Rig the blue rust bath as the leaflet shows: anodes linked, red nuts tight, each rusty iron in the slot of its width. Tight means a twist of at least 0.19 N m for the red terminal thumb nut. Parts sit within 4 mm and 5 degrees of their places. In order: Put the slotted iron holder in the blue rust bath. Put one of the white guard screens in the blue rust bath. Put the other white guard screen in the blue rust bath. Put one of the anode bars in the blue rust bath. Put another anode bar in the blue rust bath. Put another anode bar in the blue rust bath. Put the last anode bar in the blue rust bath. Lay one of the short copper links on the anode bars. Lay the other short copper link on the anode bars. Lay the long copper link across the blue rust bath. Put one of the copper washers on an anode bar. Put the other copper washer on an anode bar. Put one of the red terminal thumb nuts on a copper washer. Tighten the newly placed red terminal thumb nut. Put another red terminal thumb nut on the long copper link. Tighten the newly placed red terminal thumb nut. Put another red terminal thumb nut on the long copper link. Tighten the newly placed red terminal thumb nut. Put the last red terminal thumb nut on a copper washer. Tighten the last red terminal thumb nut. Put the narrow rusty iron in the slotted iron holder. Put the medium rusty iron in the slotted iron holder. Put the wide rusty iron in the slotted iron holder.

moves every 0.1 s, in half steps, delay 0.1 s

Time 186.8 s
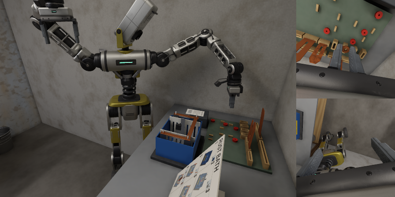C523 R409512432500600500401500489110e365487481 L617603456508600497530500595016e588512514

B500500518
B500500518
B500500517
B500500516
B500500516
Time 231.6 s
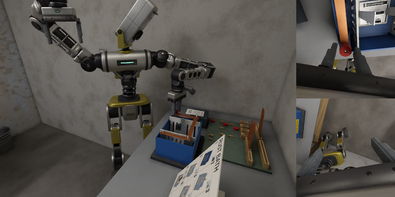C523 R413512429500600500401500485110e367487476 L538610455500600500436500423037e592562502

L500500500500380500500
L500500500500380500500
L500500500500382500500e500498500
L500500500500382500500
L500500500500382500500
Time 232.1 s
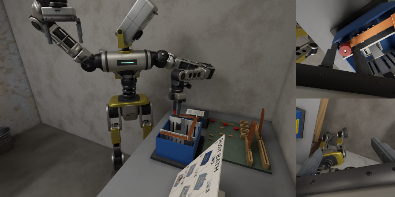C523 R413512429500600500401500485110e367487476 L538610455500600500541500409037e592563502

L498500500500382500500
L500500500500382500500
L500500500500382500500
L500500500500382500500
L500500500500382500500
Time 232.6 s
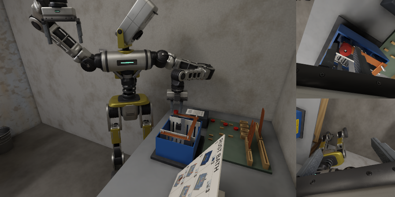C523 R413512429500600500401500485110e367487476 L538610455500600500600500496037e592564502

L500500500500382500500
L500500500500382500500
L500500500500380500500
L500500500500380500500
L500502500502384500500
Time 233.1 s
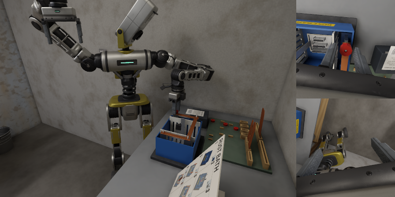C523 R413512429500600500401500485110e367487476 L538610455500600500547500588037e591566503

L500500500502396500500
L500500500500416500463
L500500500500450500500
hold
hold
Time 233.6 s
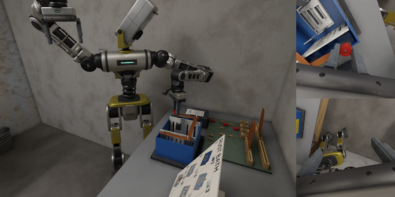C523 R413512429500600500401500485110e367487476 L538610455500600500466500594025e590568503

hold
hold
L500500500500550500500
L500500500500598500500
L500500500500616500500
L500500500500618500500
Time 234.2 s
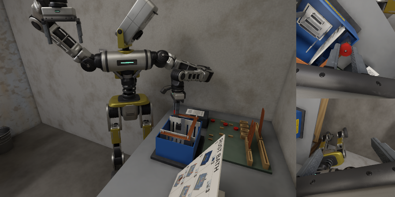C523 R413512429500600500401500485110e367487476 L538610455500600500501500600025e591568502

L500500500500620500500
L500500500500618500500
L500500500500618500500
L500500500500618500500
L500500500500618500500
